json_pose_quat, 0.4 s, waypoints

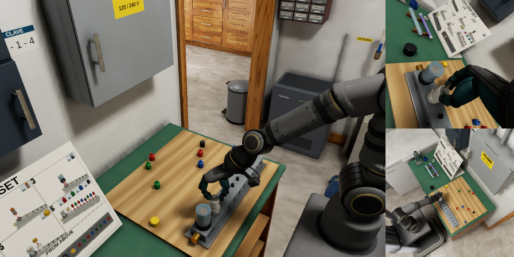R 398 121 941, -1 0 -100, 88 47 -1, 22, tips 13 22 104, 17 57 105, 3 57 105. Base. Camera 113 639 1579, 47 -68 -57, -83 -55 -2
{"arm": {"position": [0.398, 0.121, 0.941], "rotation": [0.001, -0.517, -0.856, 0.003], "gripper": 0.022, "thumb": [0.013, 0.022, 0.104], "index": [0.017, 0.057, 0.105], "middle": [0.003, 0.057, 0.105]}, "base": [0.000, 0.000, 0.000]}

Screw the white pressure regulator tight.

{"arm": {"position": [0.398, 0.121, 0.942], "rotation": [0.000, -0.210, -0.978, 0.000]}}
